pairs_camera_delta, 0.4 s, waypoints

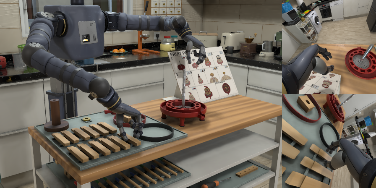R -37 155 1176, 15 99 6, 81 -16 56, 30, tips 15 24 124, 24 69 125, 6 70 125, -10 40 67, -21 39 60. L 258 -158 1547, -13 99 -5, -93 -10 35, 25, tips 15 -27 124, 23 -67 126, 6 -67 125, -10 -40 66, -21 -39 59. Base. Camera 499, 0 -96 -27

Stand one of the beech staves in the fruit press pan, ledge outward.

R: position x=+2 y=+4 z=+3 rotation rx=-0.1 ry=+0.0 rz=+0.0 grip=-1 thumb thumb_x=+0 thumb_y=+2 thumb_z=+0 index index_x=+0 index_y=-2 index_z=+0 middle middle_x=+0 middle_y=-2 middle_z=+0 ring ring_x=+0 ring_y=+0 ring_z=-1 little little_x=+0 little_y=+0 little_z=-1 | L: position x=+0 y=+0 z=+0 grip=+1 thumb thumb_x=+0 thumb_y=+0 thumb_z=+0 index index_x=+0 index_y=+0 index_z=+0 middle middle_x=+0 middle_y=+0 middle_z=+0 ring ring_x=+0 ring_y=+0 ring_z=+0 little little_x=+0 little_y=+0 little_z=+0 | base forward=+0 left=+0 turn_left=+0.0
